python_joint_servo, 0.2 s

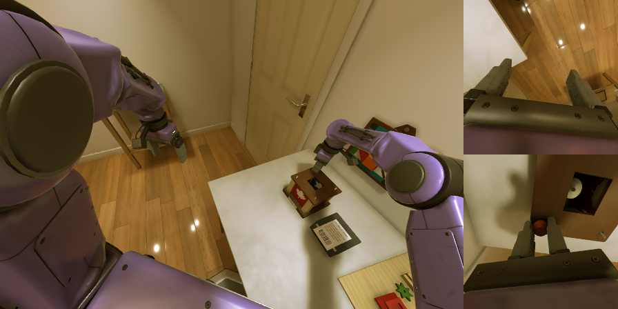R joints 113 1 7 52 12 -71 -35, 655 -221 154, 1 0 -100, -87 50 0, 25. L joints 170 -19 -24 121 44 -70 -16, 401 330 329, 0 0 -100, 0 100 0, 94. Torso joints 800. Base. Camera 126 24 715, 64 20 -74, 30 -95 0
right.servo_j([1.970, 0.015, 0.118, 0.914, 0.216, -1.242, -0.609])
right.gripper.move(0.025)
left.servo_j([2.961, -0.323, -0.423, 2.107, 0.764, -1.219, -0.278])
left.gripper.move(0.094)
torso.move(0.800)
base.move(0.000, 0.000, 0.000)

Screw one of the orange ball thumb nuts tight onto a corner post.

right.servo_j([1.970, -0.045, 0.007, 0.908, 0.360, -1.251, 0.001])
right.gripper.move(0.013)
left.servo_j([2.963, -0.324, -0.422, 2.109, 0.764, -1.220, -0.278])
